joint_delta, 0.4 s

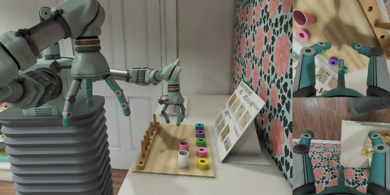R joints 144 77 -107 118 -128 156 104, 304 -411 351, 0 0 -100, 57 82 0, 142, tips 0 -82 147, 71 41 147, -71 41 147. L joints 75 25 -70 90 118 -121 85, 544 100 117, 4 -9 -100, -95 30 -6, 59, tips 0 38 146, 32 -19 146, -32 -19 146. Torso joints 398. Base. Camera 470 -952 530, -6 96 -26, 100 5 -5

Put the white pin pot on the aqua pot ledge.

R501499500500500501500500t500500500i500500500 L497343487427398533534501t500500500i500500500m500500500
